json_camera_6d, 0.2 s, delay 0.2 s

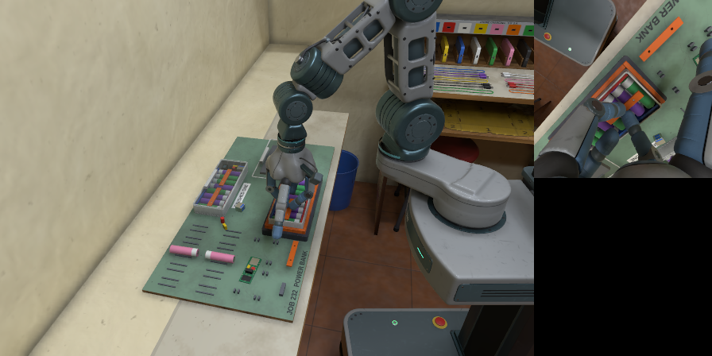R 54 60 972, 1 80 60, -96 -15 22, 0, tips 0 -8 157, 126 0 136, 0 10 158, -20 0 125. Base. Camera 686, -3 -81 -59
{"arm": {"position": [0.054, 0.060, 0.972], "rotation": [-0.262, 0.580, -0.771, -0.965, -0.147, 0.218], "gripper": 0.000, "thumb": [0.000, -0.008, 0.157], "index": [0.126, 0.000, 0.136], "middle": [0.000, 0.010, 0.158], "ring": [-0.020, 0.000, 0.125]}, "base": [0.000, 0.000, 0.000]}

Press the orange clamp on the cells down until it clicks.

{"arm": {"position": [0.054, 0.062, 0.973], "rotation": [-0.261, 0.580, -0.772, -0.965, -0.147, 0.216], "gripper": 0.000, "thumb": [0.000, -0.009, 0.156], "index": [0.126, 0.000, 0.136], "middle": [0.000, 0.005, 0.155], "ring": [-0.020, 0.000, 0.125]}, "base": [0.000, 0.000, 0.000]}
